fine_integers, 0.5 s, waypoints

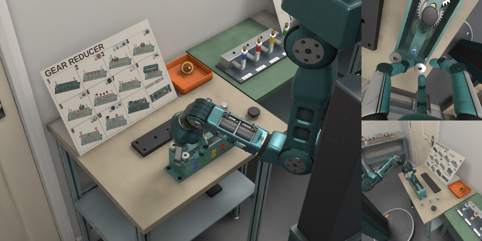R 348 140 97, 0 0 -100, -100 -7 0, 40, tips 0 -28 152, 25 14 152, -25 14 152. Base. Camera -499 666 1243, 61 -36 -71, -53 -85 -1
34829,13976,9720,23018,-21372,-31,4005,0,-2757,15232,2479,1431,15224,-2492,1439,15229,0,0,0

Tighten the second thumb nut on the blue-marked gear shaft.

35363,13991,9547,25192,-18864,-41,2658,0,-2016,15090,1725,985,14969,-1639,993,14974,10,0,1
